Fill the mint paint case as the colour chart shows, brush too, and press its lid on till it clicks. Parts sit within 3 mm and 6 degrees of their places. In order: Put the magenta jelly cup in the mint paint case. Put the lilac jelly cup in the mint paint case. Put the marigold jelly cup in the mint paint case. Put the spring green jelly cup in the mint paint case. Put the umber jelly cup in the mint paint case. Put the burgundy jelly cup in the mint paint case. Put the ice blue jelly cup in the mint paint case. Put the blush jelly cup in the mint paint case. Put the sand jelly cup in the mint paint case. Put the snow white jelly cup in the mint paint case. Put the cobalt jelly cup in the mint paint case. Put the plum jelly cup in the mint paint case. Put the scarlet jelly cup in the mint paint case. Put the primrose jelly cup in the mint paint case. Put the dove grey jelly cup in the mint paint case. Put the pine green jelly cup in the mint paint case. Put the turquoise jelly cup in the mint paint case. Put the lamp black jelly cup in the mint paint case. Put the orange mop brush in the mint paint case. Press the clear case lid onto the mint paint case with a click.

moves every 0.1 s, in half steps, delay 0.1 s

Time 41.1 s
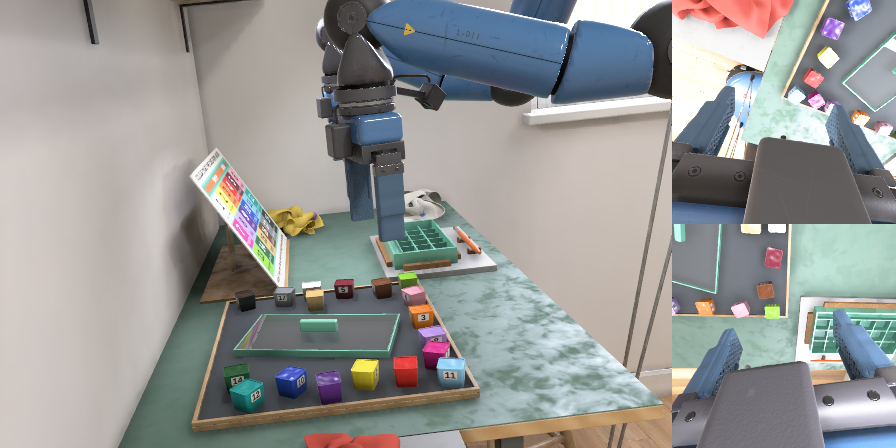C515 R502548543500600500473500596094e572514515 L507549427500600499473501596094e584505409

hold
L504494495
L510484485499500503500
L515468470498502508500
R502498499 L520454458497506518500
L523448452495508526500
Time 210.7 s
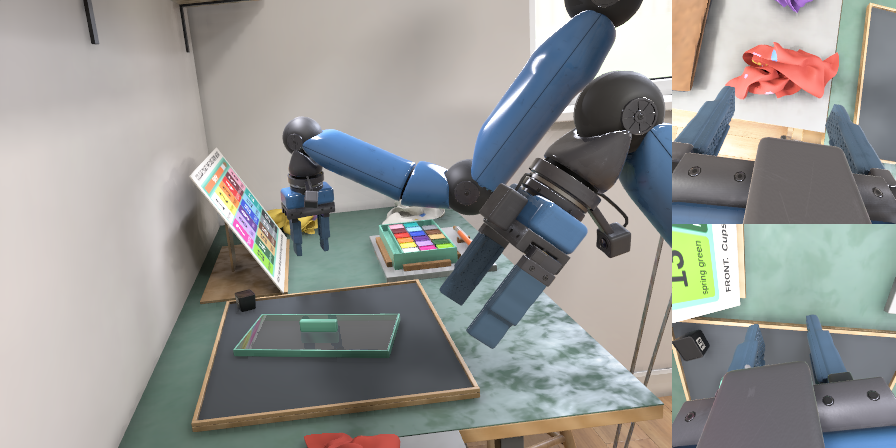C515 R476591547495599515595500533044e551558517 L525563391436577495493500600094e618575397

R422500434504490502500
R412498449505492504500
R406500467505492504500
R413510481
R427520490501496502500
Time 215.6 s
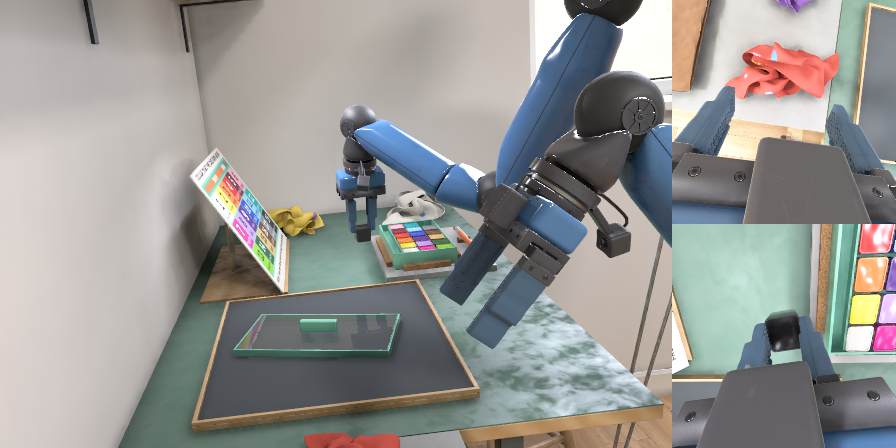C515 R510590582496598520598500519032e571566528 L525563391436577495493500600094e618575397

R572498583502510499500
R572498583502510499500
R573498582500510500500
R575498581500508500500
R576500578502508499500
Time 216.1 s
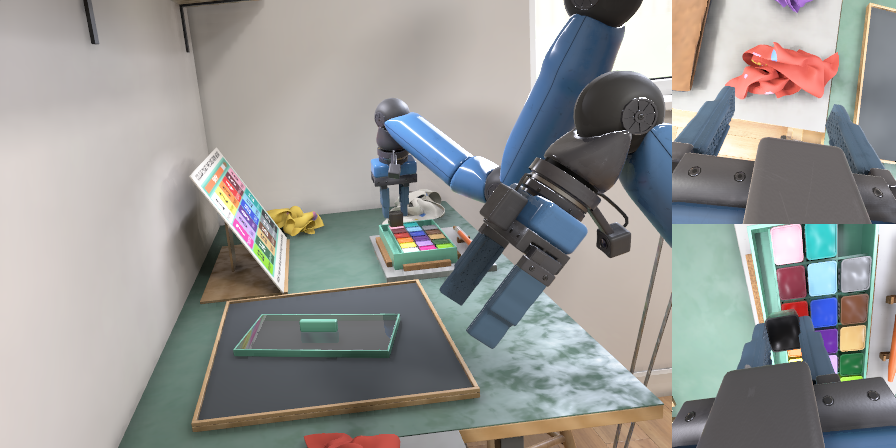C515 R530589605497598520600501510032e577565537 L525563391436577495493500600094e618575397

R570504573501506497500
R560506562502504499500
R540512541
R521520520
R508514507
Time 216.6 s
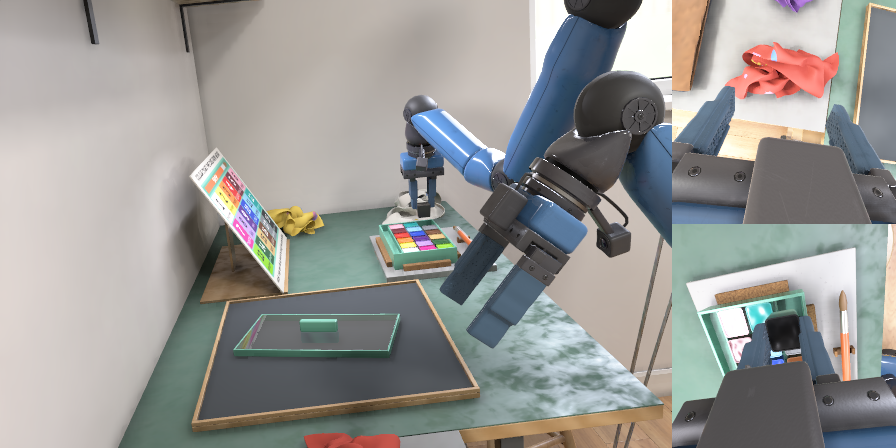C515 R546592622499598521600500506032e582563544 L525563391436577495493500600094e618575397

R501504502500500500500
hold
hold
R499508498
R499518498497500499500
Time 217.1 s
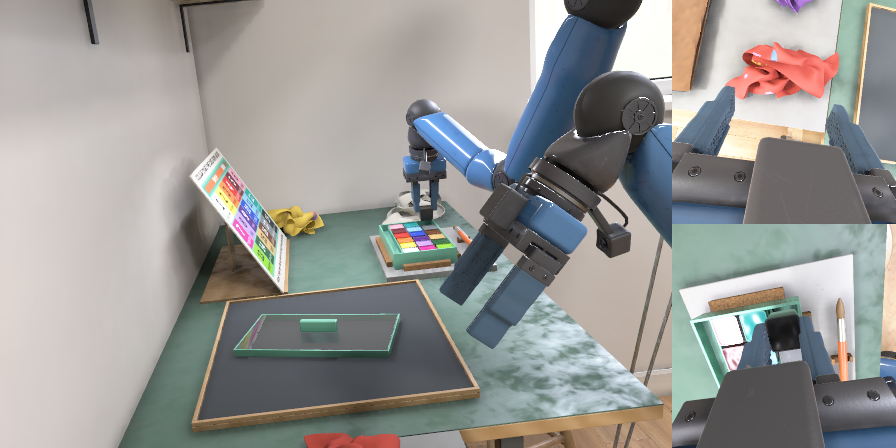C515 R546594622499598521600500505032e582563543 L525563391436577495493500600094e618575397

R501526497
R500524500
R500520500
R500514500500500500510
R500506500500500500506
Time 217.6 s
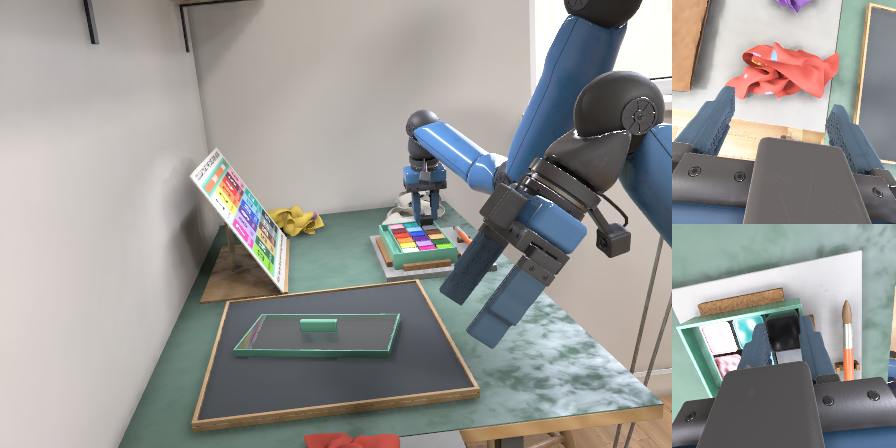C515 R546600622499598520600500505032e582564542 L525563391436577495493500600094e618575397

hold
hold
hold
hold
hold
hold
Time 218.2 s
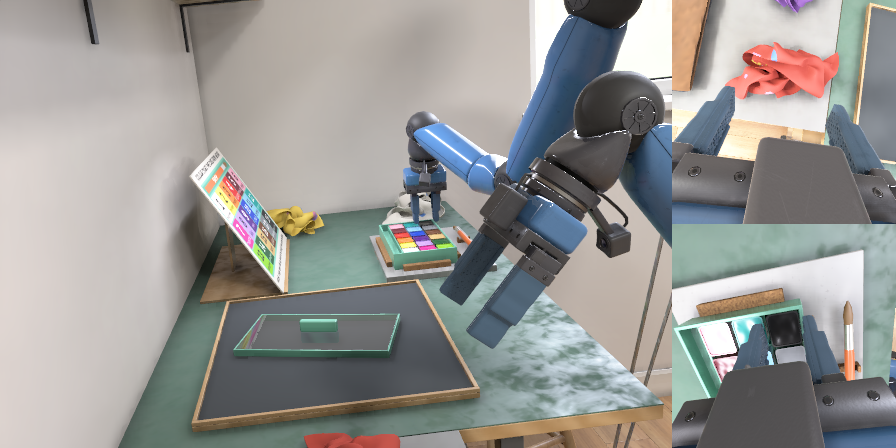C515 R546600622499598520600500505038e582564542 L525563391436577495493500600094e618575397

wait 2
R500496500 L500496500
R500484500e502486499 L500484500e500484500
R502470499e502468499 L500468500e503468501
R502456499e502458499 L502456499e500458500
R502448499e501458502 L502450499e493458500
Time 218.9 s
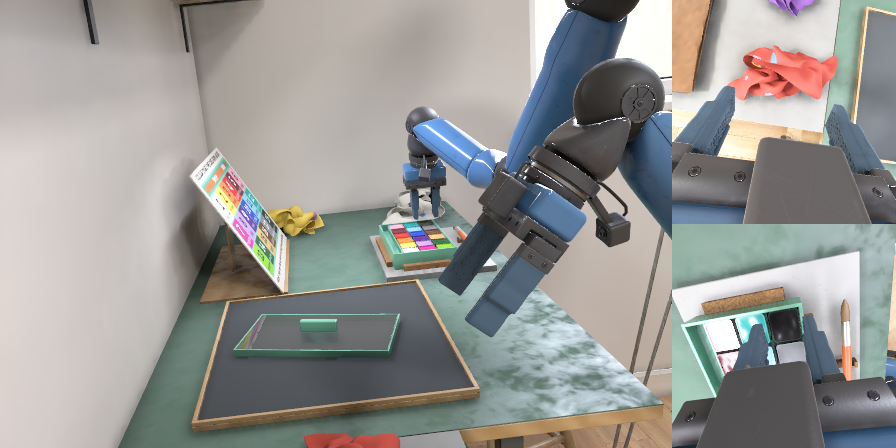C515 R546595622499598520600500505038e582558542 L524557391436577495493500600094e617569397

R500450500e499458503 L500450500e493458500
R498456501e500460500 L500456500e497458499
R498458501e500460500 L500458500e500460500
R500460500e502460499 L500460500e500460500
R502462499e502462499 L500462500e503460501
